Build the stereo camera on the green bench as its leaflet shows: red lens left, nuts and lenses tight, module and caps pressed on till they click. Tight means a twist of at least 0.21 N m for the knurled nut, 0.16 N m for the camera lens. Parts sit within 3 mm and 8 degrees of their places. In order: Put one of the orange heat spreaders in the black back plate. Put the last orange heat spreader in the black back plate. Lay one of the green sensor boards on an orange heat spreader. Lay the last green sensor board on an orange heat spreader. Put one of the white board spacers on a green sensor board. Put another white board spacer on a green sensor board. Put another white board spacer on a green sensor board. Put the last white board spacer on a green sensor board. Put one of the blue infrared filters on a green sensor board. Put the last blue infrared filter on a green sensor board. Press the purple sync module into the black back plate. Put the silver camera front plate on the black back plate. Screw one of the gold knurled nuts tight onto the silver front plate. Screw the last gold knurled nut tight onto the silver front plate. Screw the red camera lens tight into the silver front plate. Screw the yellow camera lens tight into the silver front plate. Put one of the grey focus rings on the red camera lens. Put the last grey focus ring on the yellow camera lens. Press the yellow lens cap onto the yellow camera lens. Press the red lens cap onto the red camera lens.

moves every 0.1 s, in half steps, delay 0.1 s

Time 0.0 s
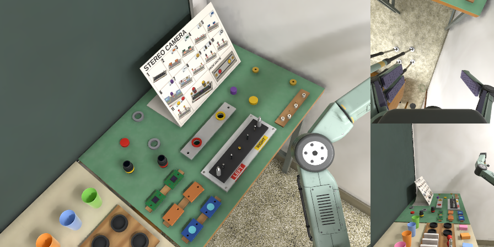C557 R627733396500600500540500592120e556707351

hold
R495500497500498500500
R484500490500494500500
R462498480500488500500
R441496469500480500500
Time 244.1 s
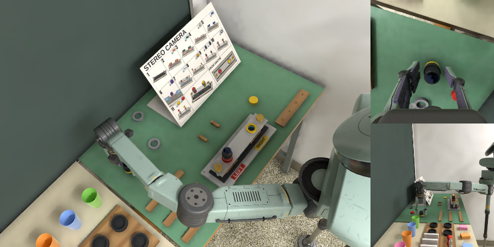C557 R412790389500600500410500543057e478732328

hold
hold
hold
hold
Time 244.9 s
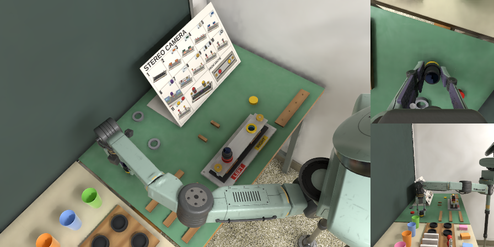C557 R412790389500600500410500543036e478732328

hold
R500488500
R503474500500496500500
R515460503500484500500
R531454505500472500500
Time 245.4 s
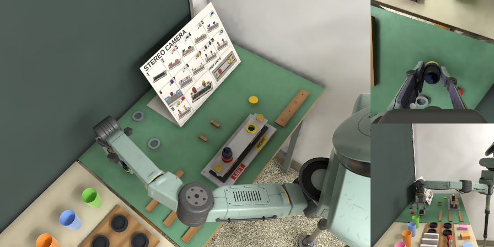C557 R412786389500600500408500540036e479731328

R556454513500458500500
R581460520502450499500e521452466
R593468523502446499500e520464462
R599476523500444497500e515480466
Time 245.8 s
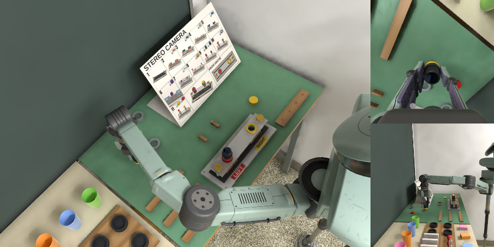C557 R426777392499600500400499509036e482722323

R603482525500442497500e511494470
R603482525499442498500e509496477
R602484523500442497500e506500482
R602482523500442497500e504498489
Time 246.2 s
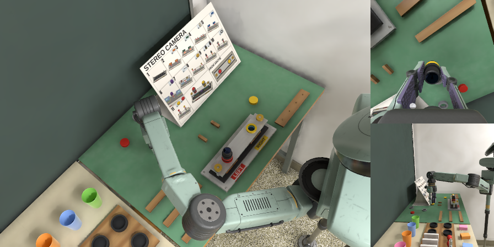C557 R448773398499600500406499466036e485719316

R600484525500444497500e500502497
R600484525500444497500e500500503
R603484525500442497500e504488507
R603482525499442498500e499492514
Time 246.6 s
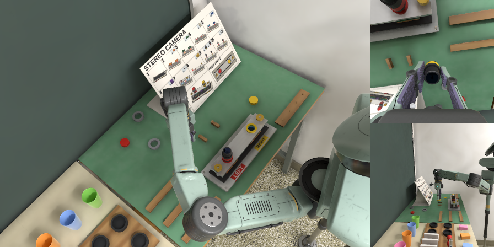C557 R470769403500600500429500430036e486718314

R603484525499442498500e497492518
R604484527502442499500e494496526
R603482525502442499500e490502535
R602484526500442497500e493496541
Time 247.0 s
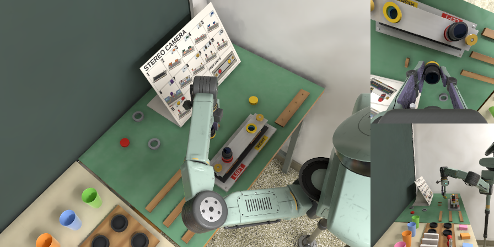C557 R493766408499600500466500406036e486716318

R600486525500442497500e495490546
R600488525499444498500e496488554
R596494523499446498500e493498559
R589504521502450499500e491506560
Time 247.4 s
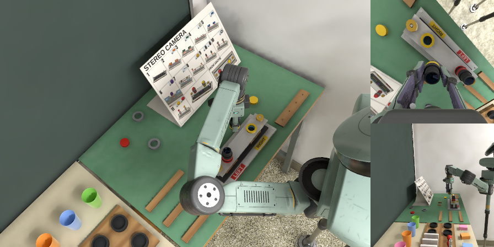C557 R514763413499600500508500400036e485714328

R568518515502458499500e489514549
R543528510500468497500e495510534
R521526506500480497500e499504514
R507518502500490500500e498504504
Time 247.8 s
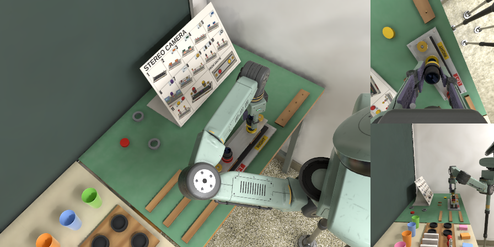C557 R528767417500600500536500407036e483715338

R501510502e498504501
Re498502501
R500502500
hold
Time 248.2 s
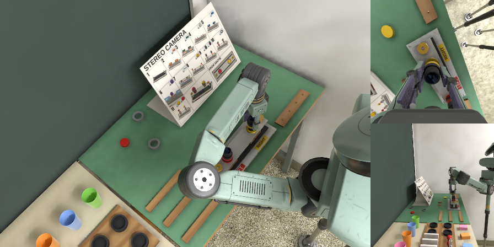C557 R528769417500600500538500408036e483716339

hold
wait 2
R498504501
R497510500
R497510500
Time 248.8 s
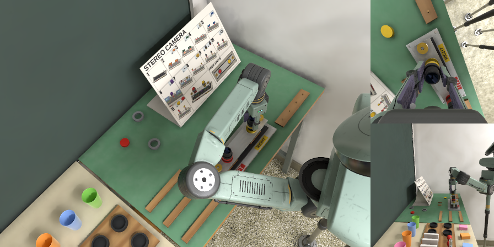C557 R528770417500600500538500408036e483716339

R498508501
R500506500
R500506500
hold
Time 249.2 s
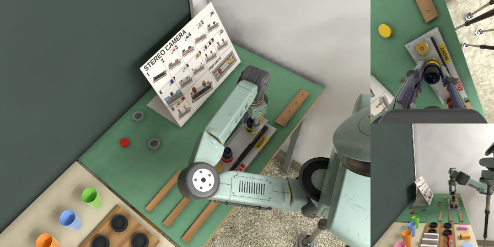C557 R528772417500600500538500408036e482717339

hold
R498502501500546500500
R500502500500594500500
R500502500500612500500e480558520
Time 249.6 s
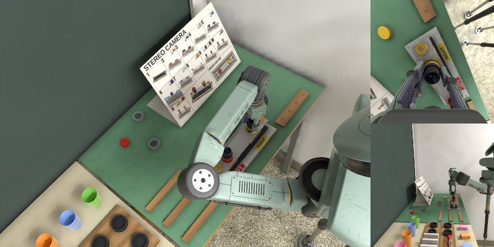C557 R528772417500600500526500403036e481719339

R500502500500610500500e484550519
R500502500500614500500e494522508
R500502500500612500500e500500500
R500502500500612500500e498506501
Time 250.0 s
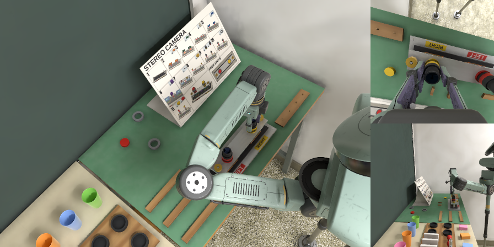C557 R528772417500600500445500416036e479727343

R500502500500612500500e498506501
R500502500500614500500e497510503
R499502498500610500500e500502500
R499502498500610500500e500504500
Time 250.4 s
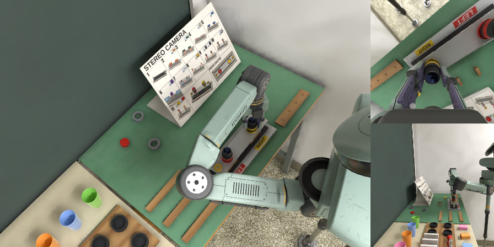C557 R528772417500600500401500486036e478728343

R499502498500610500500e500498497
R499502498500610500500e500498497
R499502498500610500500e500502500
R499500498500612500500e502498499
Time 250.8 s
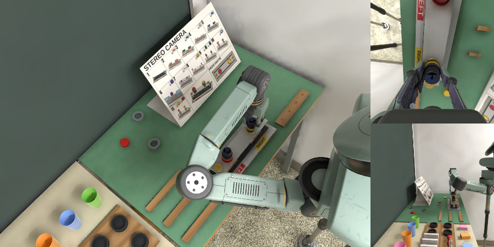C557 R528772417500600500423500564036e478728343

R499500498500610500500e498506501
R497500497498610501500e500498500
R496500498500612500500e502498499
R497500500501610502500e500498497
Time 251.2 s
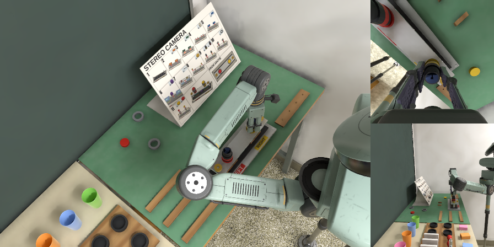C557 R528772417501600500497500600036e478729343

R497500500501610502500e503494500
R497500500501610502500e500502500
R497500500501610502500e500498497
R497500500501612502500e500502500
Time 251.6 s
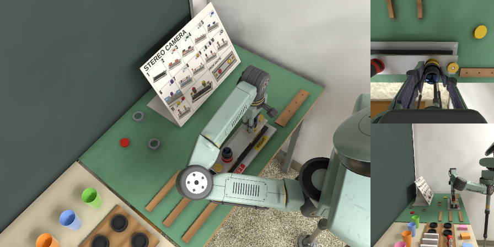C557 R528772417500600500572500569036e478729343

R497500500501608502500e500496494
R497500500500584500500
R498500501500560500500e497512505
R498500501500530500500
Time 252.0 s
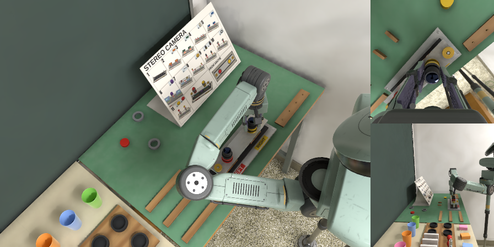C557 R528772416500600500600500500036e478729343

hold
hold
R498500501500500500515
R498500501500500500509
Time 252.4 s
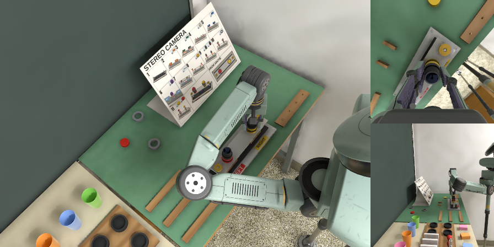C557 R528772416500600500599500486036e478730344

hold
hold
R500500500500492500500
R500500500500452500500
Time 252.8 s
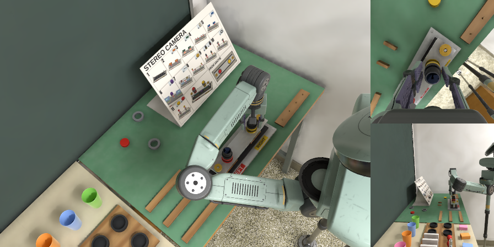C557 R528772417500600500599500486045e478730344

R500500500500410500500
R502500499500392500500
R500500500500388500500
R500500500500390500500e509474489
